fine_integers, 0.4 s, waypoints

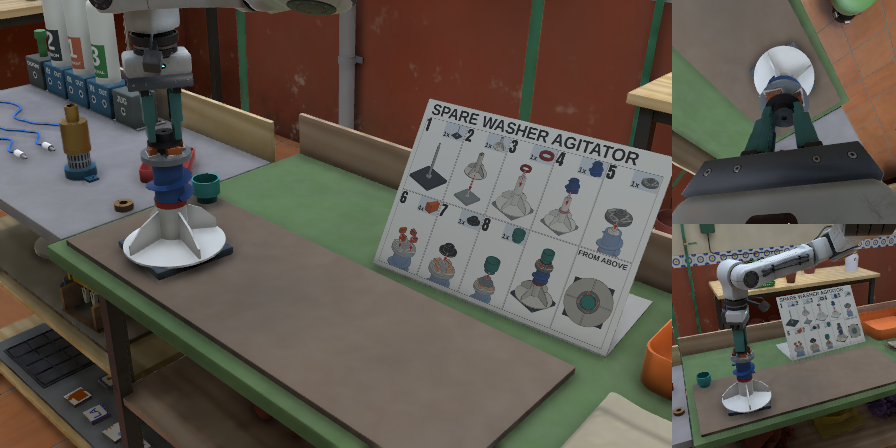R 662 202 223, 0 0 -100, -90 43 0, 28. Base. Camera 39 -763 635, 64 62 -46, 69 -72 1
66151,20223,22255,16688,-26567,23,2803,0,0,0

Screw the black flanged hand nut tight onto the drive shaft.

66208,20314,22313,14105,-28082,118,0,-70,48,3
